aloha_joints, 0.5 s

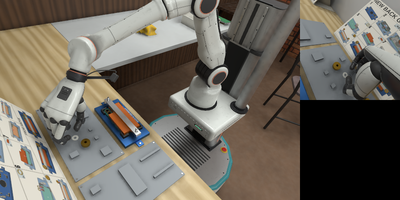R joints 17 22 95 31 49 -87, 707 -72 20, 5 2 -100, 87 49 5, 12, tips 24 43 154, 25 91 156, 9 62 105, -14 57 94, -30 56 84. Torso joints 323. Base. Camera 837 396 616, -53 -52 -67, -77 63 12
[0.297, 0.386, 1.656, 0.545, 0.851, -1.524, 0.09, 0.024, 0.043, 0.154, 0.025, 0.091, 0.156, 0.009, 0.062, 0.105, -0.014, 0.057, 0.094, -0.030, 0.056, 0.084, 0.323, 0.000, 0.000, 0.000]

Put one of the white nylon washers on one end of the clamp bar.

[0.290, 0.386, 1.685, 0.575, 0.827, -1.548, 0.09, 0.024, 0.042, 0.154, 0.024, 0.091, 0.157, 0.009, 0.062, 0.105, -0.014, 0.057, 0.094, -0.030, 0.055, 0.084, 0.323, 0.000, 0.000, 0.000]
